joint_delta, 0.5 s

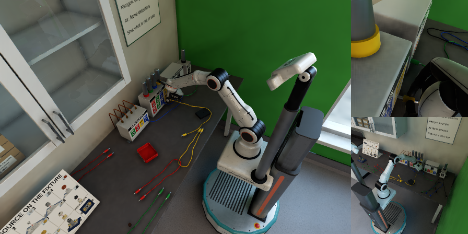R joints 10 40 86 -50 47 105, 767 -191 874, 34 18 -92, -4 -98 -21, 0, tips 20 52 154, 26 79 157, 9 64 88, -15 62 79, -31 60 71. Torso joints 508. Base. Camera -8 830 2049, 39 -55 -73, -85 -52 -7

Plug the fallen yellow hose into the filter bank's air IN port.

R500499501499498502500t509533481i507469478m500500500r500500500l501500500 B500500500
